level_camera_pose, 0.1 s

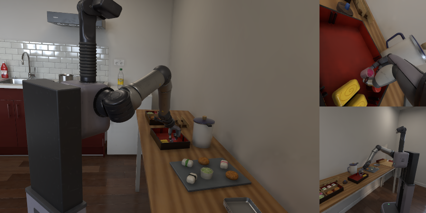R 119 522 1269, 0 100 0, 81 0 59, 15, tips 13 19 105, 13 58 106, 5 36 62, -8 34 55. Base. Camera 557, 2 25 97, 100 -7 0
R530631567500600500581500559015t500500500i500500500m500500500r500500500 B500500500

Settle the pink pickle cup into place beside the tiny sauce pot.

R530631567500600500581500559000t500504500i500494500
